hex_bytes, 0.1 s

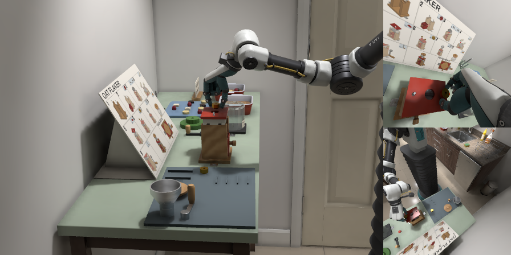R 64 439 1548, 1 100 1, -81 0 59, 15, tips 15 26 124, 15 68 126, 6 43 70, -10 39 62, -22 39 56. Base. Camera 609, -1 32 95, 100 4 0

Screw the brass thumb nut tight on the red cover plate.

7F67FB8037EE7F35EAD81800800800800800800800800800800800800800800800800800800
